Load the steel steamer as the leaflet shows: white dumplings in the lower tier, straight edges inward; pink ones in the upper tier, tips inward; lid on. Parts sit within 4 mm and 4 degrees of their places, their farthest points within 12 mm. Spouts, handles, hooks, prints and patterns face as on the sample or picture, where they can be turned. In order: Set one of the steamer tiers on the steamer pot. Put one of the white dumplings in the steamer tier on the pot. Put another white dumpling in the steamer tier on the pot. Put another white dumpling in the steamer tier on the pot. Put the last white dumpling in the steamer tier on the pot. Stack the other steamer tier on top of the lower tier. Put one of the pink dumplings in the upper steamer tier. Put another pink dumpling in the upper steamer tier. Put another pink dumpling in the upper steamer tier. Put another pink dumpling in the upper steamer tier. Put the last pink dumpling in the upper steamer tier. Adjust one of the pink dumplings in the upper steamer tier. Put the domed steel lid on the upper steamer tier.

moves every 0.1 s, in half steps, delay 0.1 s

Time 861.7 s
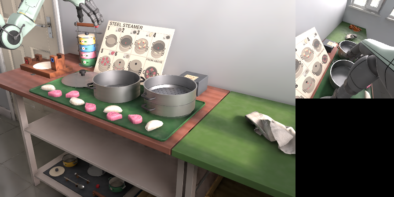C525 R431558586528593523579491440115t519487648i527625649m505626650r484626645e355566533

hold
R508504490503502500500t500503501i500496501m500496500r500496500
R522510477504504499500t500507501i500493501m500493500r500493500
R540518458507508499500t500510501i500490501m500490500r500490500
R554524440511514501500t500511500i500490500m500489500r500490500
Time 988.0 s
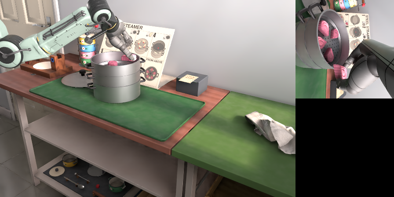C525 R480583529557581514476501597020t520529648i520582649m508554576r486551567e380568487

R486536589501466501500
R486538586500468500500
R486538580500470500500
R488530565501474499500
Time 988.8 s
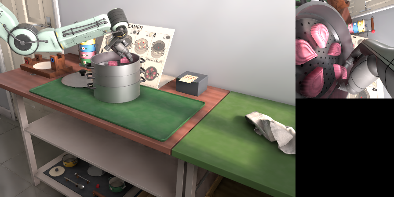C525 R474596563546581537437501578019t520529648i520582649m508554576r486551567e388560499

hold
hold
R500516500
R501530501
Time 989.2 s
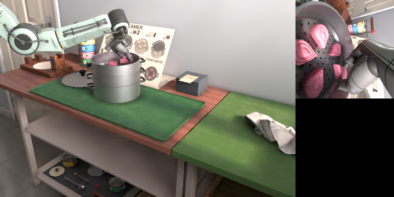C525 R474597563545581537437500577019t520529648i520582649m508554576r486551567e388560499

R501532501
R500524500
R499512499
hold
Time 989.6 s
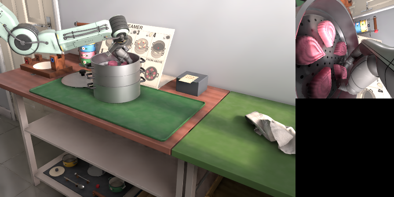C525 R474602563545581537437500577019t520529648i520582649m508554576r486551567e388560499

R500500500
hold
Rt500504500i500496500
Rt500501500i500499500
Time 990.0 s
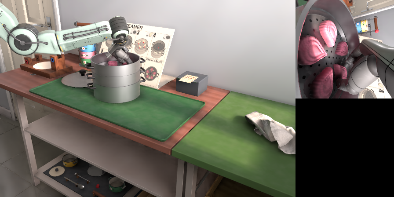C525 R474604563545581537437500577019t520529648i520582649m508554576r486551567e388560499

Rt500499500i500501500
hold
Rt500499500i500501500
Rt500499500i500501500
Rt500497500i500503500
Rt500493500i500507500m500499504r500499503
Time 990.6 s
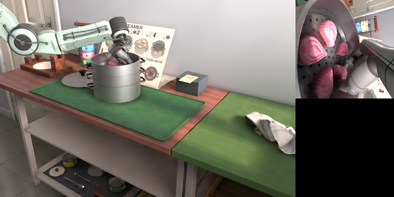C525 R474603563545581537437500577023t520527648i520584650m508554576r486551567e388560499

Rm500499507r500498507
Ri500505500m500500507r500498509
Rm499500507r500498508
Rm499500507r500499505
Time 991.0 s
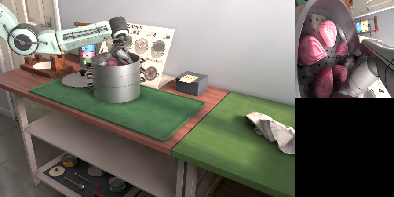C525 R474603563545581537437500577032t520521648i520591650m508553583r486549575e388560499

Rr500500503
hold
hold
Rm500500501
R501496499
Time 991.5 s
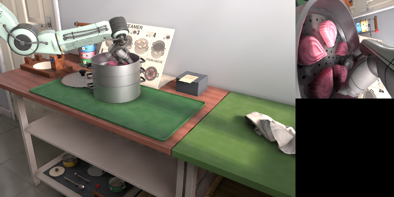C525 R474603563545581537437500577033t520520648i520592650m508553589r486549579e388560499

R500480497
R494466497499504501500
R478470493492514510500
R462480488488522516500
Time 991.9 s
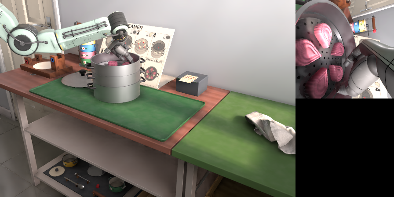C525 R473599562545582535439500579033t520520648i520592650m508552589r486549579e388561499

R457488488488524519500
R457492488488524522500
R458494487488524522500
R460494485489526521500
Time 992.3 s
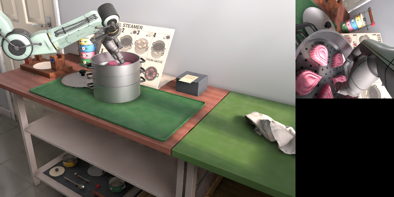C525 R463596559537591519455500589033t520520648i520592650m508553589r486549579e382565499

R460492485490526522500
R457492485492524524500
R457494485495524524500
R461494487495524524500
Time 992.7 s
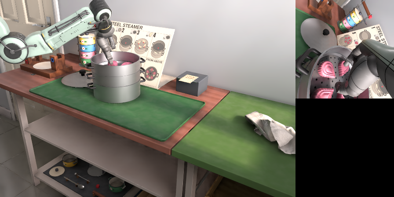C525 R455595555525596507471500596033t520520648i520592650m508553589r486549579e377568499

R469496487496520520500
R478496490498514513500
R487498495498506507500
hold
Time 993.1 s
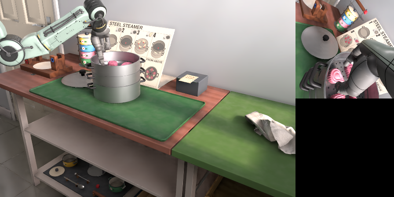C525 R447594552512599502486500599033t520520648i520592650m508553589r486549579e374570498

hold
hold
hold
R500512500t500498500i500502500
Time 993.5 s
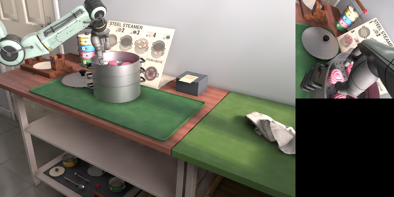C525 R446594552511599501486500599033t520520648i520592650m508553589r486549579e374570498

R500526500501502501500
R500530500
R499530499
R500526500
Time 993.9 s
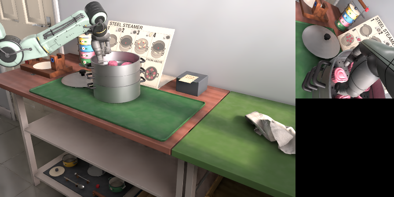C525 R446600552510599502487500599035t519519648i520593650m508553589r486549579e373571497

R500520500
R500512500
hold
hold
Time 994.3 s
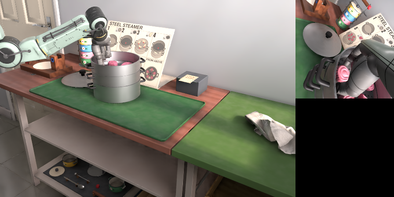C525 R447603552510599502487500599035t519519648i520594650m508553589r486549579e372572497

hold
Rt500504500i499497500
Rt500505500i499496500
Ri500495500
Rt500504500i500495500
Ri500496500
Rt500503500i500496500
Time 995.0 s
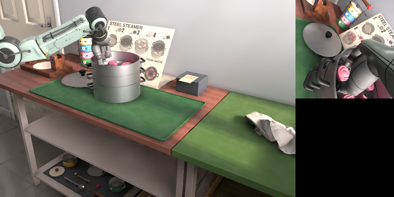C525 R447603552510599502487500599028t520523648i520589650m508552589r486549579e371572497

Rt500503500i500496500
Ri500495500
Rt500502500i500497500
Rt500505499i500494499m500500497r500500497
R500494500500502500500t501506499i501494499m500500496
R499486501500504500500t500508499i501492499r500500496
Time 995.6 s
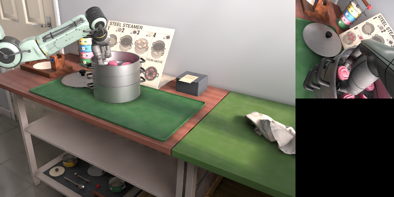C525 R446603552510599502488500599024t520526648i520586650m508553588r486549578e371572497

R497484503500508500500m500500496r500500497
R497488503500510500500m500500496r500500497
R499494501500508500500t501507499i501493499r500500497
Rt501508499i501492499m500500496r500501497
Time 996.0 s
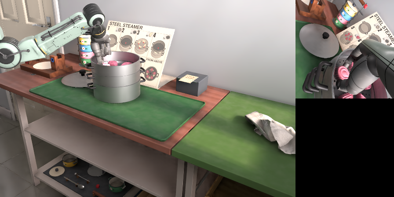C525 R446600552510599501493500600022t519527648i520584650m508553583r486549574e371572497

hold
Rm500500496r500501497
R500498500
R500502500m500501497r500501497
